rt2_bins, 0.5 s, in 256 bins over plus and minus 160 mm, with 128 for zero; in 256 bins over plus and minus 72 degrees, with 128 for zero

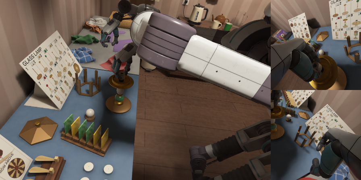R 775 -491 967, -4 3 -100, 71 70 0, 16, tips 24 33 134, 25 83 136, 9 54 93. L 659 -189 972, 0 0 -100, -67 -74 0, 26, tips 22 -34 153, 34 -80 155, 9 -80 155. Base. Camera 618 588 1481, -4 -79 -61, -99 -5 14

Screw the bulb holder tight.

0 128 128 128 128 128 128 221 128 128 128 128 128 128 128 128 128 129 127 127 128 128 41 239 130 110 122 127 139 125 128 134 125 128 128 128
